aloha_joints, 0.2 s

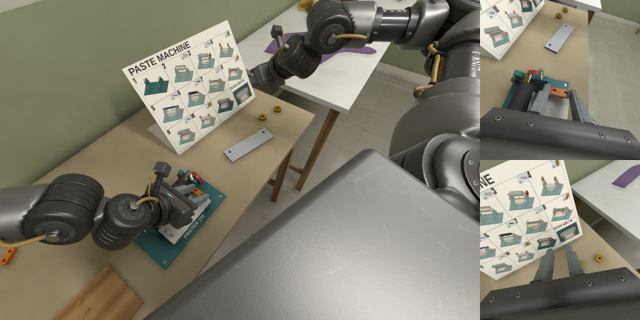R joints 106 73 -108 124 -54 -35 -45, 558 -442 998, 74 -6 -67, -9 -100 0, 24. L joints 84 11 -108 126 -32 -41 -71, 375 -101 897, 22 -70 -68, -95 -31 0, 37. Torso joints 707. Base. Camera 109 -43 1393, 47 -34 -81, -59 -80 0
[1.468, 0.191, -1.881, 2.205, -0.550, -0.723, -1.245, 0.34, 1.857, 1.280, -1.888, 2.165, -0.945, -0.614, -0.777, 0.22, 0.707, 0.000, 0.000, 0.000]

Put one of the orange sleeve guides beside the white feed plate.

[1.451, 0.195, -1.885, 2.200, -0.539, -0.728, -1.269, 0.00, 1.857, 1.280, -1.888, 2.165, -0.945, -0.614, -0.777, 0.22, 0.707, 0.000, 0.000, 0.000]
